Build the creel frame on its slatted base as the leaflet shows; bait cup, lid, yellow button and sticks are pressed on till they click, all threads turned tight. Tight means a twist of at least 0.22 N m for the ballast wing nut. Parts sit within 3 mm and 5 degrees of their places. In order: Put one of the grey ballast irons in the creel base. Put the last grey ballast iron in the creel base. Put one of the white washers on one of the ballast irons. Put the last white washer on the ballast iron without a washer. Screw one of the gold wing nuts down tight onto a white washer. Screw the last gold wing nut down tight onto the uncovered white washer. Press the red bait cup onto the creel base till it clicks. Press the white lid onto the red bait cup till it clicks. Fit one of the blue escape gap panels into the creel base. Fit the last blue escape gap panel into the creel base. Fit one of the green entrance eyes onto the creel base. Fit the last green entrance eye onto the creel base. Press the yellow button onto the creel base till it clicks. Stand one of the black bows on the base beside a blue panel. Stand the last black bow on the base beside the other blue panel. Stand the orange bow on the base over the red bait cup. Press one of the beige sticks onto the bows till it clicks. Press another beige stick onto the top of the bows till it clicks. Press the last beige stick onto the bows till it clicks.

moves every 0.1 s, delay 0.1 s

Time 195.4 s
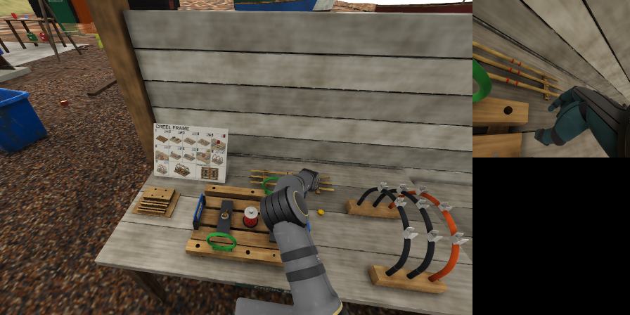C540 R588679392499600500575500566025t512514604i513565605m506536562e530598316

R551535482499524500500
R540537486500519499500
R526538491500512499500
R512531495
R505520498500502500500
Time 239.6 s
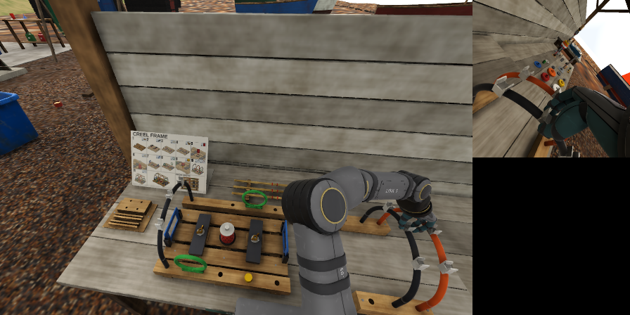C540 R634639330500600500599500487018t513524604i520554605m505555605e536573303

Rt500499500i500499500m500494500
Rt500504499i499497499m500498499
Rt501513496i498494498m500495497
Rt502522492i498490496m499493495
Rt502524491i498489496m499491495
Rm499490496
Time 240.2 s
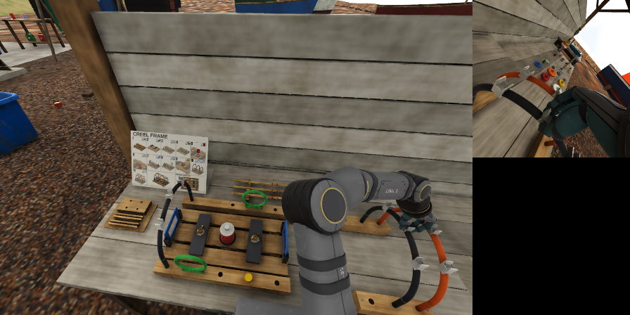C540 R634639330500600500599500487013t513526604i520551605m505551605e536574303

R500499500t502522492
R500494500m500490496
R500485500e497499498
R500476500
R500470500
R500467500
R499465500
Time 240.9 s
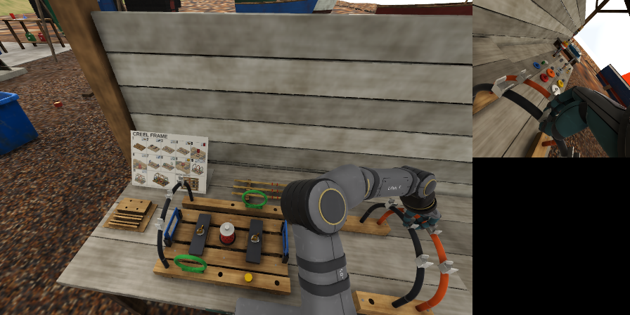C540 R634632330500600500599500487013t513526604i520551605m506551605e535572302

R488469502
R468476506
R448484510
R433490512
R427493512
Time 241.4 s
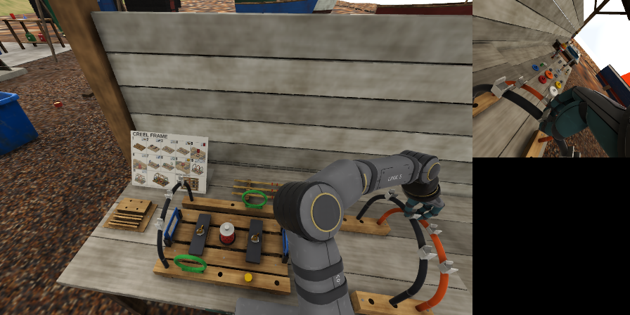C540 R624622331500600500599500487013t513526604i520551605m506551605e525570297

R424494512e445513477
R424494512
R423494513
R423494513
R423494513
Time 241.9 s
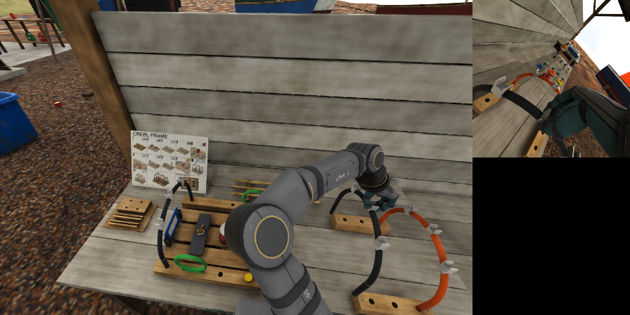C540 R595620336500600500599500487013t513526604i520551605m506551605e505576287

R424494513
R424494513
R424494514
R423494514
R426498513
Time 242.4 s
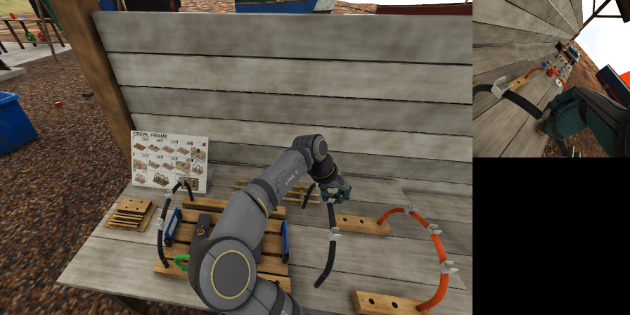C540 R565617341501600500599499487013t513526604i520551605m506551605e494582277

R432503512
R447511509
R467517506
R485520503
R496517501
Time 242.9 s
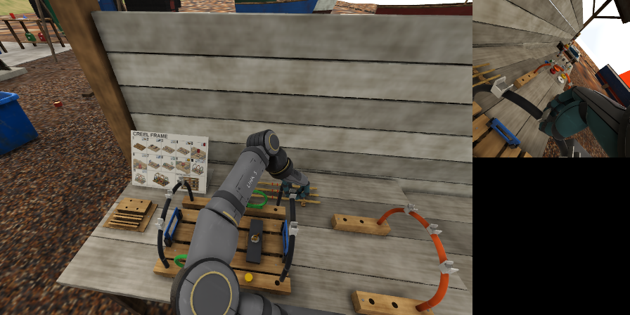C540 R543620345501600500599499487013t513526604i520551605m506551605e490587273

R500514501
R501511500
R502509500
R502507500
hold
